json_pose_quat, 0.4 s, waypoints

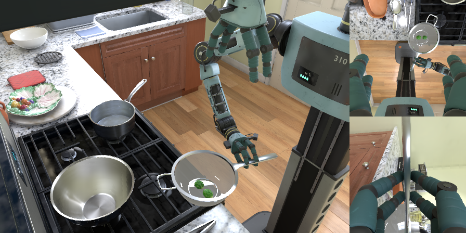R 261 -77 120, 32 95 0, 5 -2 100, 5, tips 19 -11 131, 19 10 132, -19 9 132, -19 -11 132. L 475 -15 603, 0 0 -100, 0 -100 0, 112, tips 19 66 131, 19 -66 131, -19 -66 131, -19 66 131. Camera 892 365 874, -45 -66 -61, -83 56 0
{"right": {"position": [0.261, -0.077, 0.120], "rotation": [0.095, 0.135, 0.695, 0.700], "gripper": 0.005, "thumb": [0.019, -0.011, 0.131], "index": [0.019, 0.010, 0.132], "middle": [-0.019, 0.009, 0.132], "ring": [-0.019, -0.011, 0.132]}, "left": {"position": [0.475, -0.015, 0.603], "rotation": [0.001, -1.000, 0.000, 0.001], "gripper": 0.112, "thumb": [0.019, 0.066, 0.131], "index": [0.019, -0.066, 0.131], "middle": [-0.019, -0.066, 0.131], "ring": [-0.019, 0.066, 0.131]}}

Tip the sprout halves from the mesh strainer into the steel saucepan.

{"right": {"position": [0.261, -0.078, 0.125], "gripper": 0.000, "thumb": [0.019, 0.017, 0.114], "index": [0.019, -0.030, 0.099], "middle": [-0.019, -0.031, 0.100], "ring": [-0.019, 0.031, 0.099]}}
